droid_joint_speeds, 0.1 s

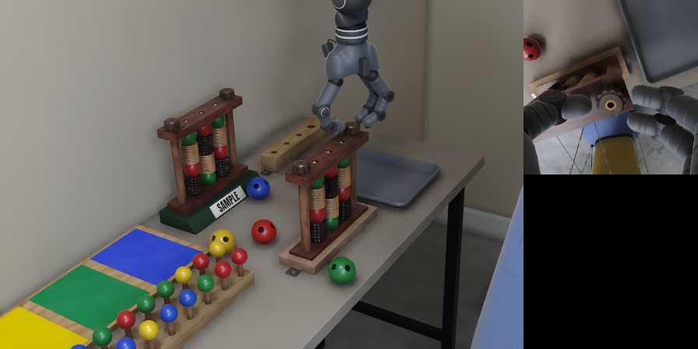R joints 139 34 -127 126 -62 28 -76, 610 -162 211, 1 0 -100, -30 -95 -1, 37, tips 0 -31 159, 15 29 160, -15 29 160. Torso joints 520. Base. Camera -247 945 840, 63 -62 -46, -73 -68 -7

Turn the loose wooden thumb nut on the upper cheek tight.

[0.03, -0.03, -0.05, 0.01, 0.03, 0.00, -1.77, 0.76, 0.000, 0.000, 0.000, 0.000, 0.000, 0.000, 0.000, 0.000, 0.000, 0.000, 0.000, 0.000, 0.00]
